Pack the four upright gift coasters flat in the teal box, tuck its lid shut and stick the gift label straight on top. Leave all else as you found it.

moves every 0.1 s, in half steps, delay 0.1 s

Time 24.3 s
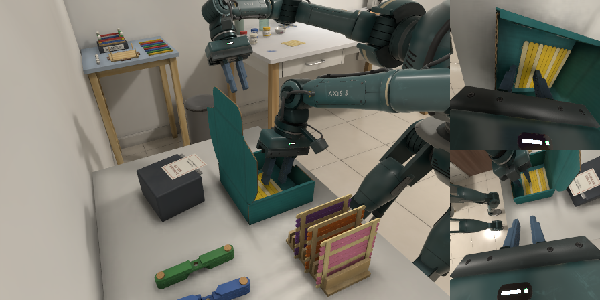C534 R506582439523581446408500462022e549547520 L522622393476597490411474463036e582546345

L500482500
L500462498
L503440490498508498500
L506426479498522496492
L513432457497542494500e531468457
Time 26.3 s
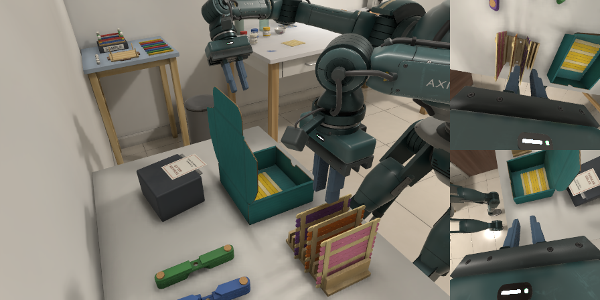C534 R506582439523581446408500462022e549547520 L537591347500600501462500592022e605541316

L500540500
L500548500
L500542500500498500478e500510496
L500526500e500504498
L500510500
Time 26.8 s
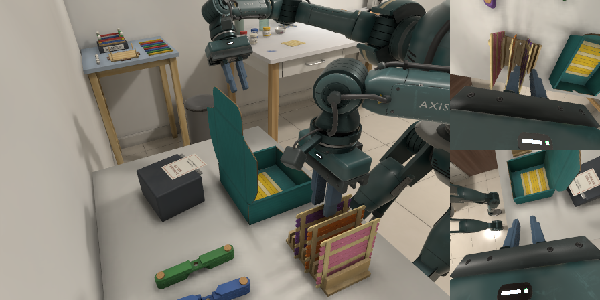C534 R506582439523581446408500462022e549547520 L537600347500600500461500592012e605544315

L500502500
hold
hold
L498484502
L498464502
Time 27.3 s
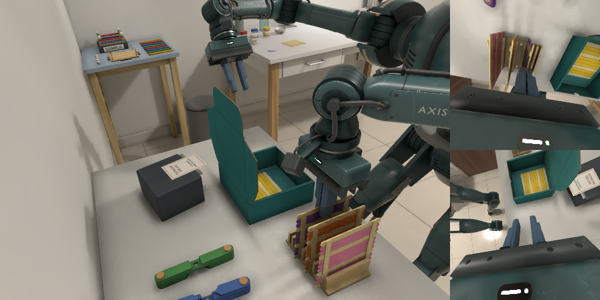C534 R506582439523581446408500462022e549547520 L537600347501600500461500592001e605544315

L498436504500498502500
L497420510502494502500
L489426525504478504500
L482448538503460506500e490470523
L472476557505442511500e483474528
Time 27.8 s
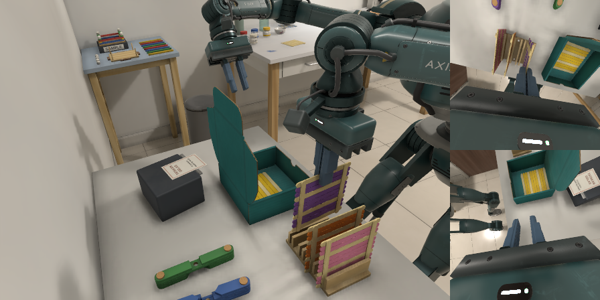C534 R506582439523581446408500462022e549547520 L535584350498600501451498587001e604539318

L464496573507428513500e476482534
L462508578507422513500e470486539
L460508578507420515500e469486543
L460506578507420515500e467486549
L462508576507420515500e466486555
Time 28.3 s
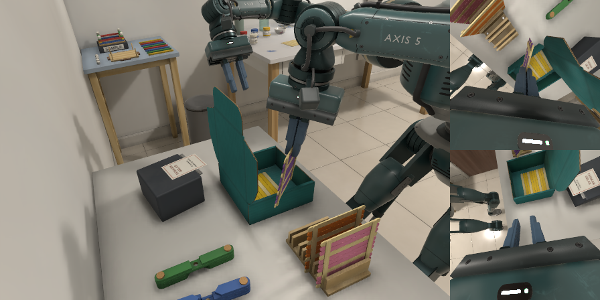C534 R506582439523581446408500462022e549547520 L526584369485599500409486538001e597533327

L462508576507420515500e467484563
L464508573507422515500e467486569
L469506561507432513500e471490563
L477504548505446511500
L485502529503468506500
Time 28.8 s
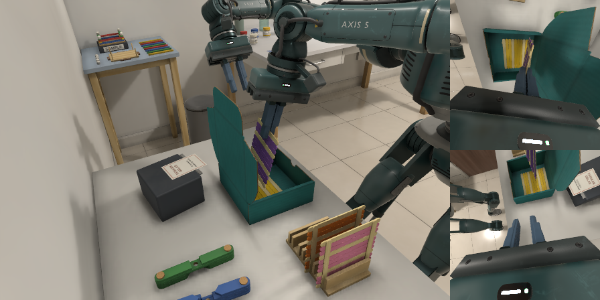C534 R506582439523581446408500462022e549547520 L516586389475596490409473469001e588530347

L493500513502486502500
hold
hold
hold
L498514500497500506500
L494532497495500514500
